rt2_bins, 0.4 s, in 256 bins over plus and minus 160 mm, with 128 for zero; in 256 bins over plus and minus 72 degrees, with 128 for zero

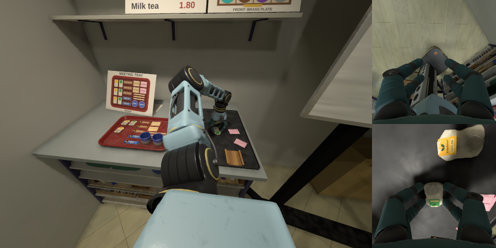R -57 -716 819, 0 0 -100, -96 -26 0, 35, tips 19 -26 131, 19 25 131, -19 26 131, -19 -25 131. L 265 288 1070, 0 1 -100, 71 -70 0, 40, tips 19 28 131, 19 -28 131, -19 -28 131, -19 28 131. Base. Head -83 37. Camera 61 -87 1315, 10 -79 -60, -99 -12 0

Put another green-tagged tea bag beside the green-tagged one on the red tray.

0 128 127 132 128 128 128 184 128 127 127 128 128 127 128 128 128 128 128 127 128 128 128 128 128 128 164 128 128 128 128 128 128 128 128 128 128 128 128 128 128 128 128 128
